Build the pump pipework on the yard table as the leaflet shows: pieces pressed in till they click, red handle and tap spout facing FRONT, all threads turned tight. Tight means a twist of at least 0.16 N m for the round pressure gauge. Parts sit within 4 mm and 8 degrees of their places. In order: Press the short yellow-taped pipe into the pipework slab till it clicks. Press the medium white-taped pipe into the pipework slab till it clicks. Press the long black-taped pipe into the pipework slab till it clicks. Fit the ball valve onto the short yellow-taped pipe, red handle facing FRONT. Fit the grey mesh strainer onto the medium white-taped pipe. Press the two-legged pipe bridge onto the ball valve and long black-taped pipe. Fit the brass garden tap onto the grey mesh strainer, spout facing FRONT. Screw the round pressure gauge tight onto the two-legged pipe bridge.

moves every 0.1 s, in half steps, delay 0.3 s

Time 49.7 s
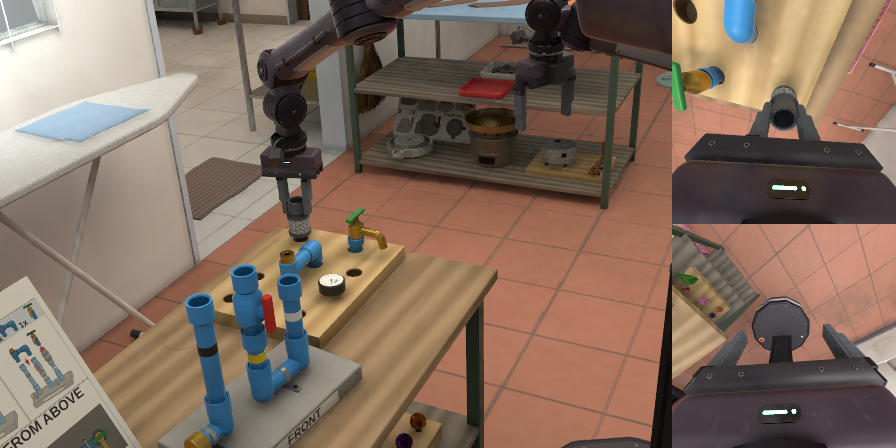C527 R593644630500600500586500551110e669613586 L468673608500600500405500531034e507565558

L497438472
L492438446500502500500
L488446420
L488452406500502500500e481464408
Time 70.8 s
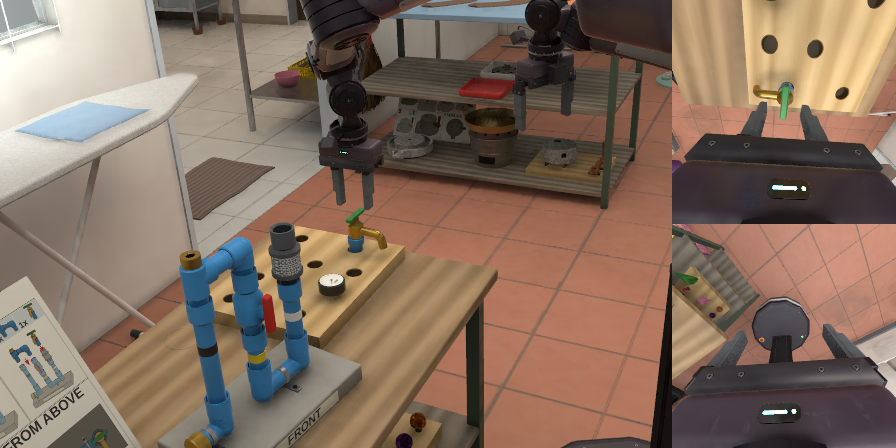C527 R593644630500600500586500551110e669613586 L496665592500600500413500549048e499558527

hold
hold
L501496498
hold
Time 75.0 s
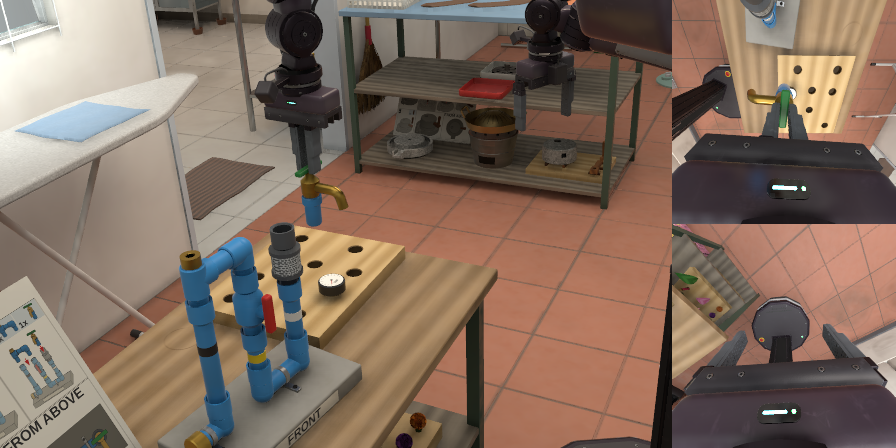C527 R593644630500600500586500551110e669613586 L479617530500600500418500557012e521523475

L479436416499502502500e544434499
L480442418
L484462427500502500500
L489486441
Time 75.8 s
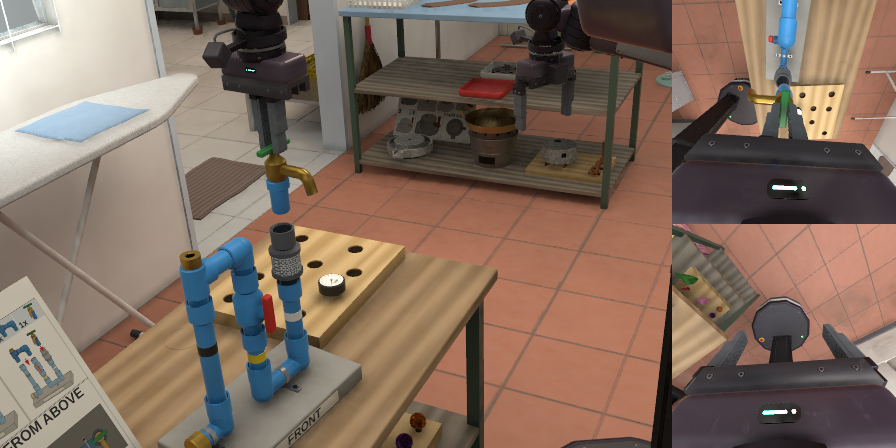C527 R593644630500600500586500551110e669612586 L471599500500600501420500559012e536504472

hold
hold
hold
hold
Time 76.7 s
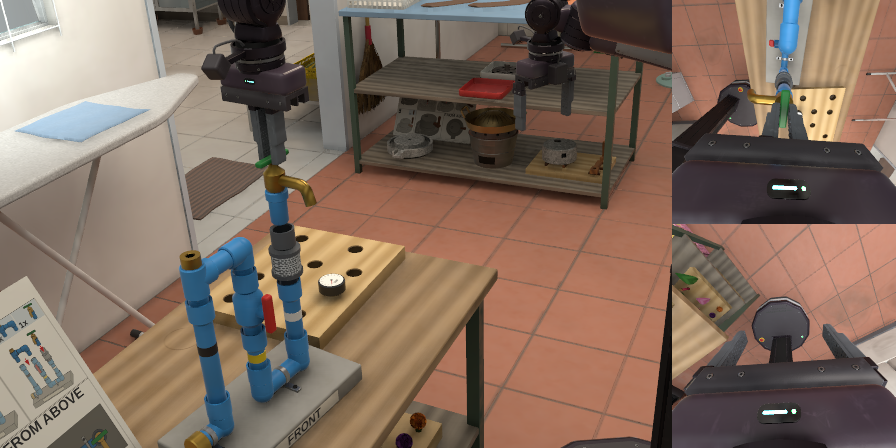C527 R593644630500600500586500551110e669612586 L472601499499600499420500559012e536504471

L502522499
L504522499
L504520499
L504516499
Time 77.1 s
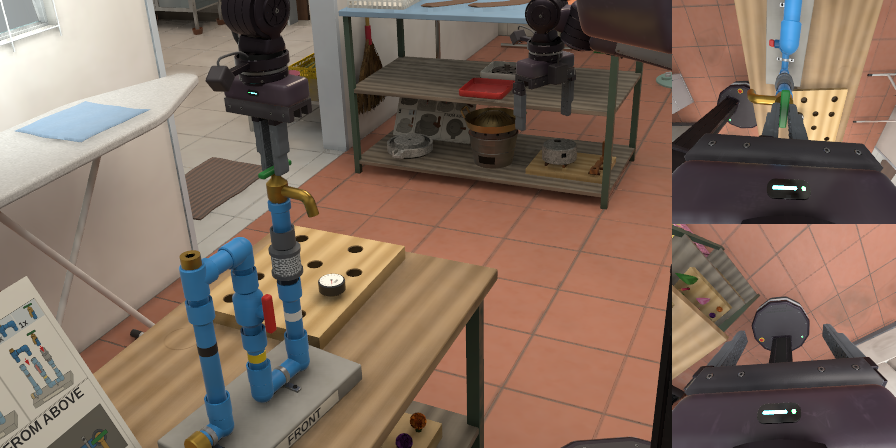C527 R593644630500600500586500551110e669612586 L472606499499600499420500559012e534506472

L504516499
L502522499
L502526499
L502526499
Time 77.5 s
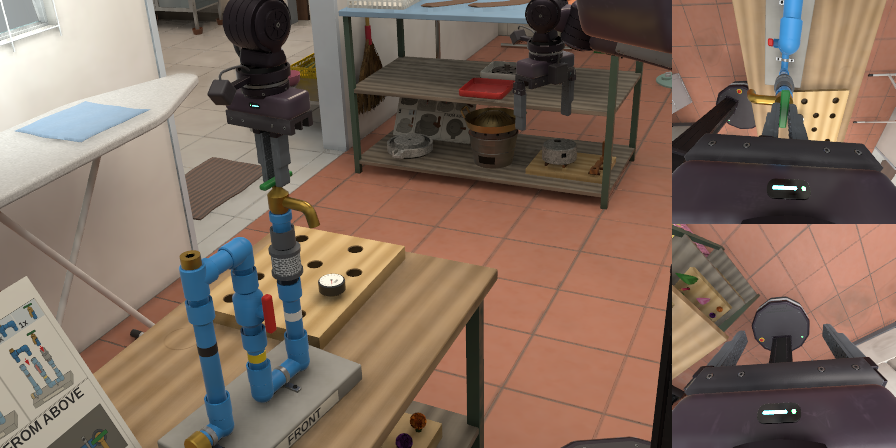C527 R594644630500600500586500551110e669612586 L472609499499600499419500559012e533507472

hold
hold
L504514499
L504504499
L504498499
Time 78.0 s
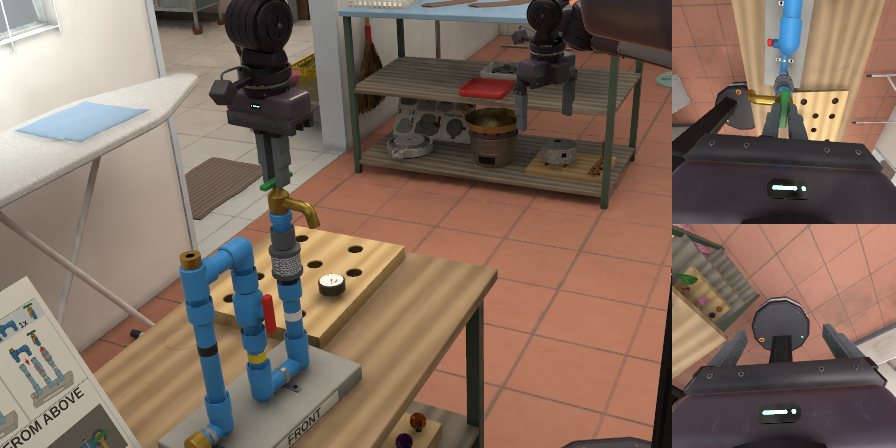C527 R594645630500600500586500551110e669612586 L472609500499600499419499559012e533507472

L504492499
hold
hold
hold
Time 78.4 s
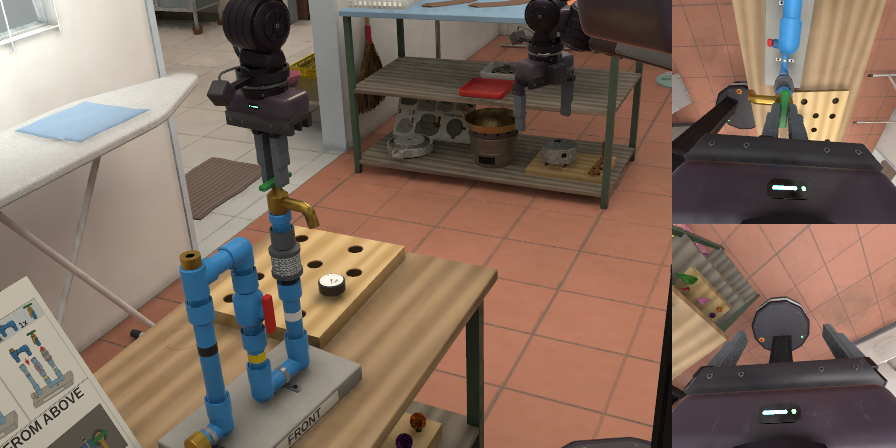C527 R593645630500600500586500551110e669613586 L471609499500600499419500559012e533507472

hold
L504494499500500500520
L504496499
hold
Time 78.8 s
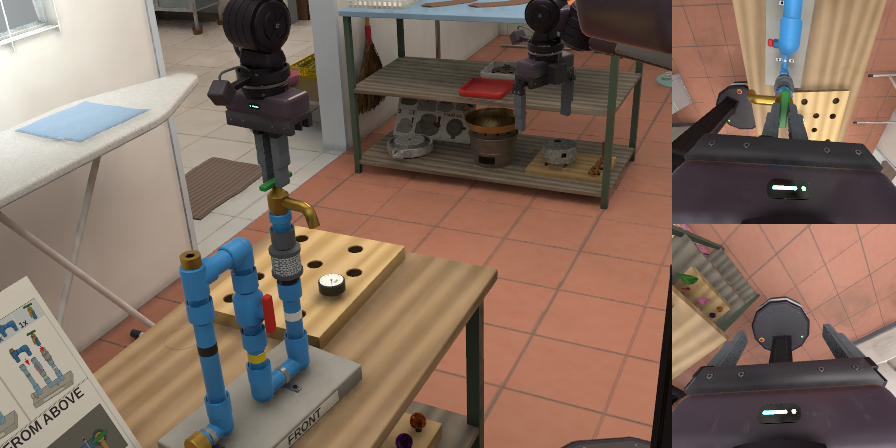C527 R593644630500600500586500551110e669612586 L472609499499600499420500559012e534506472

L504498499
hold
hold
hold
hold
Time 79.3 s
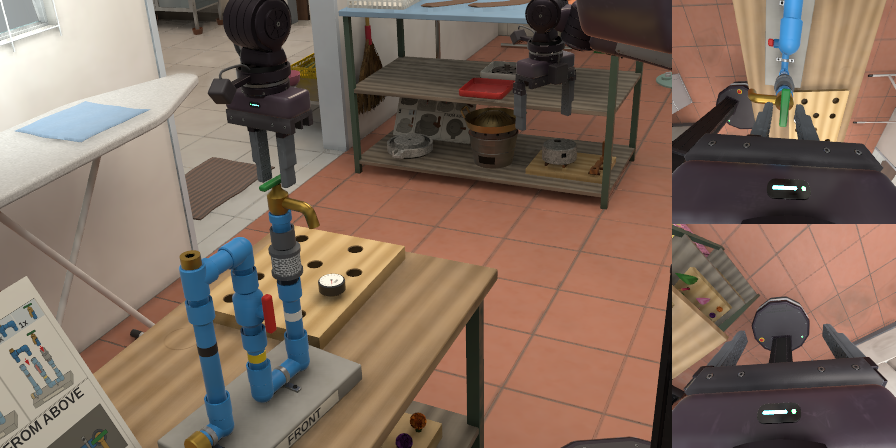C527 R594644630500600500586500551110e669612586 L472609499499600499419500559032e533506472

hold
hold
hold
L504498499
hold
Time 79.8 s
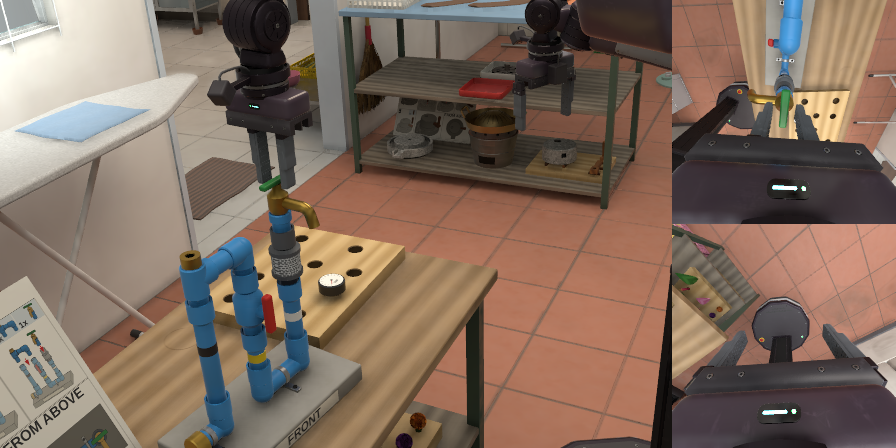C527 R593644630500600500586500551110e669612586 L472609499500600499420500559032e533506472

L504498499
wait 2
L504480499
L505464503
L509468521500498500500
L513484543500492500500
L517510562500482500500
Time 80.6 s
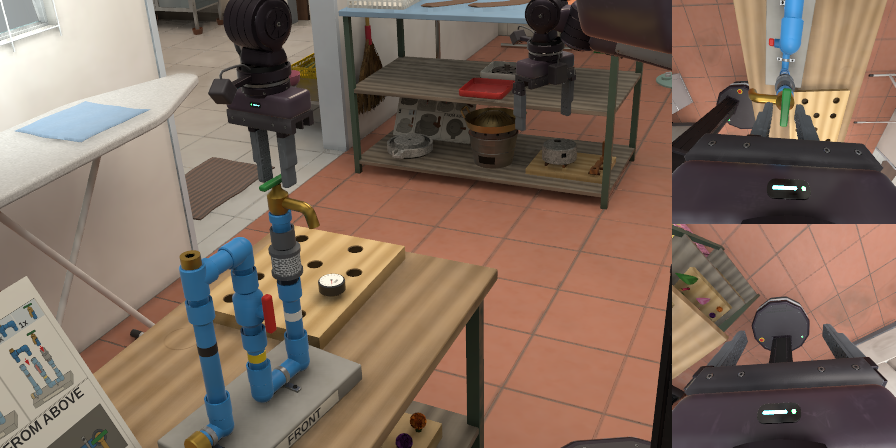C527 R593644630500600500586500551110e669612586 L472606499499600499419500559032e535505472

L519532575500472500500
L518546573500468500500
L518552565500466500534
L517554554500464500500
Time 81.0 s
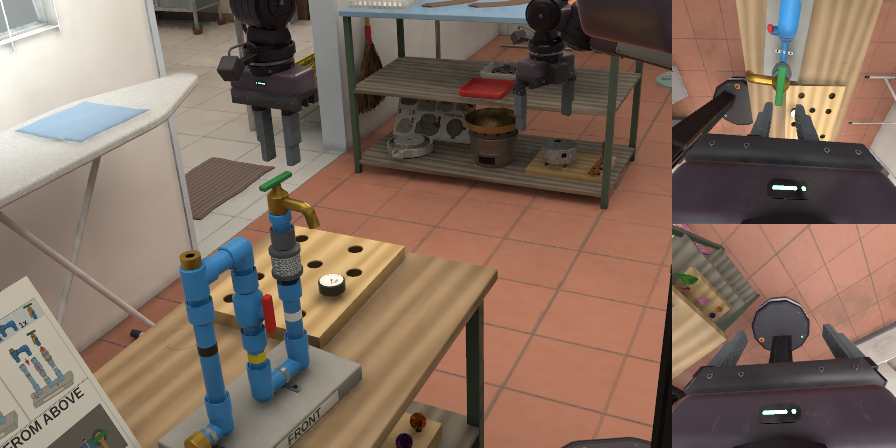C527 R594644630500600500586500551110e669612586 L475606510500600499414500551032e531508473

L516552550502466501500
L515552545502466501500
L516552541500464500500
L512554540500464500500
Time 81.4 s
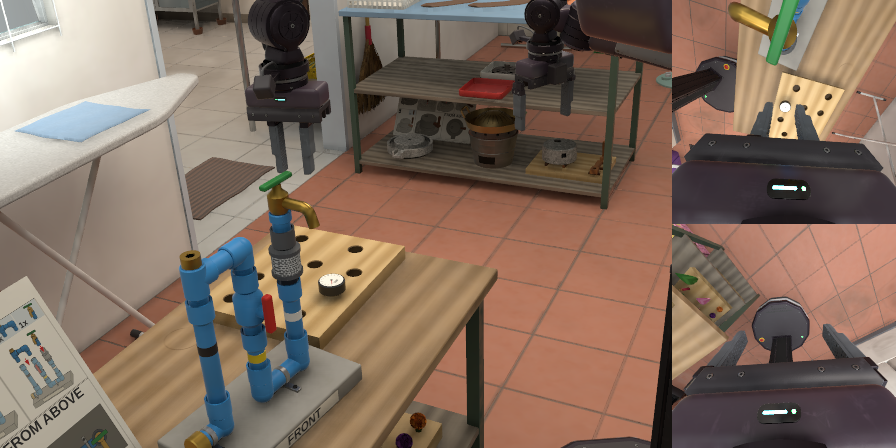C527 R593644630500600500586500551110e669612586 L477618524500600499404500527038e522516476

L511556538501466502500
L511556536501466502500
L512556534500464500500
L512558534500464500500
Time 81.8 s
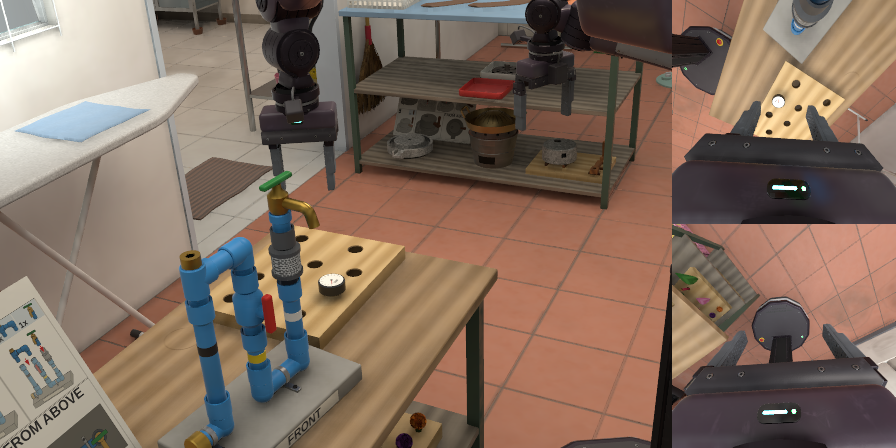C527 R593644630500600500586500551110e669612586 L479630533500600499400500500066e514524482

L512562532500466500500
L511566530501466502500
L509568529501466502500
L511576530500464500500
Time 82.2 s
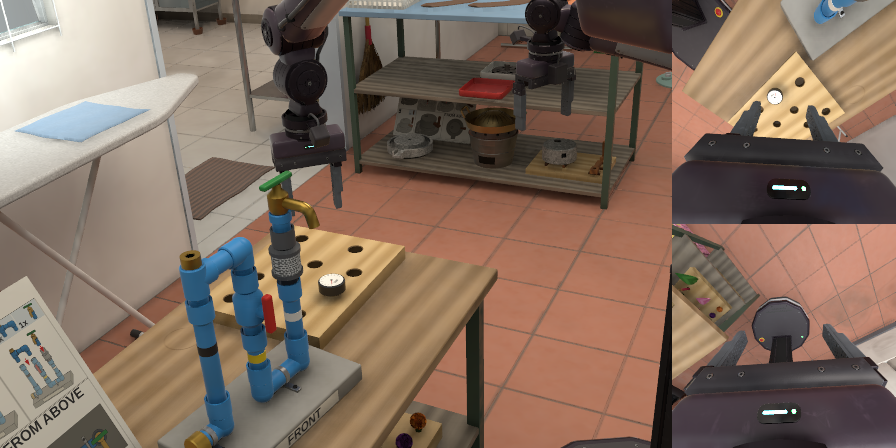C527 R593644630500600500586500551110e669612586 L481643541500600499404500473066e508532488

L510582532500466500500
L509586527502472501500
L506582522501480502500
L507562514499490502500
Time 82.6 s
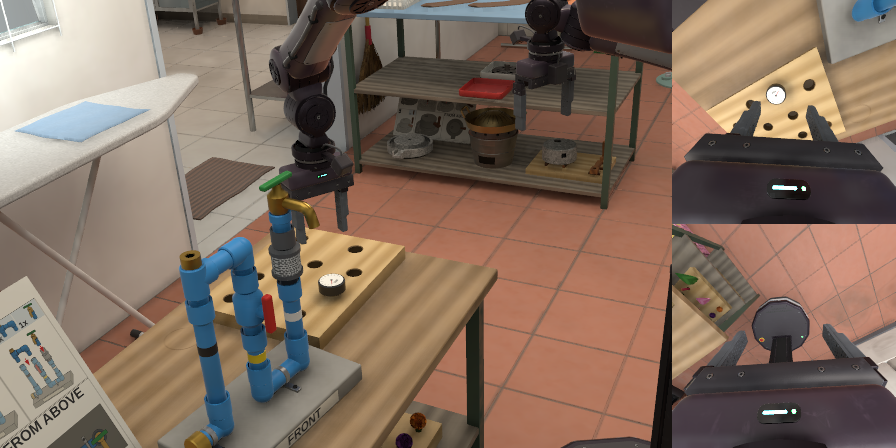C527 R593644630500600500586500551110e669612586 L483660548500600500414500449066e503544497

L505536505
L504516499
hold
L502498501
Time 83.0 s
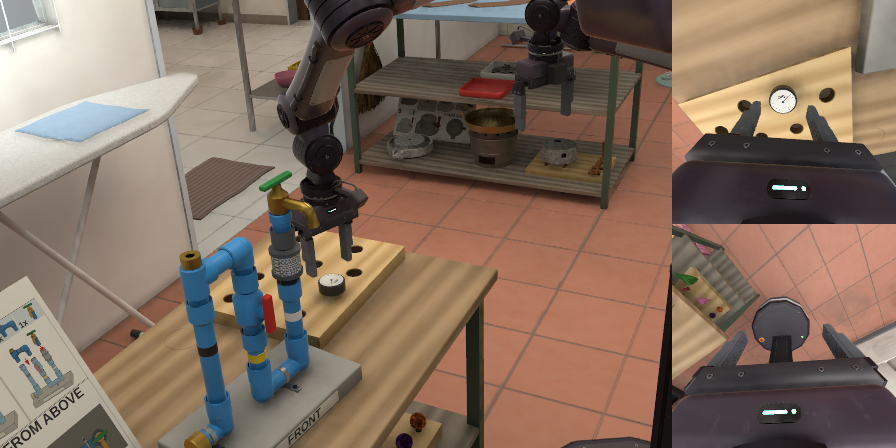C527 R593645630500600500586500551110e669612586 L484676553500600499421500438066e502553504

hold
L502500501
L502508501
L502518501
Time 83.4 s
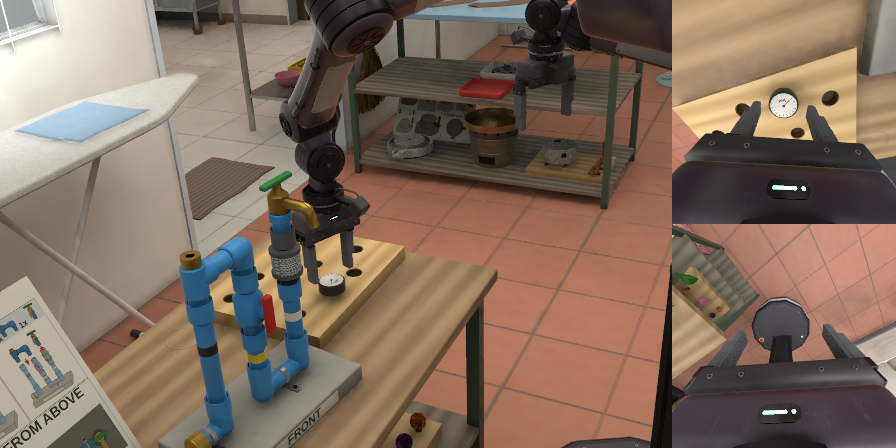C527 R593644630500600500586500551110e669612586 L484678553500600499421500438066e502554504

L502524501e497512518
L502524501
L502520501502500501500
L503518497500500500460
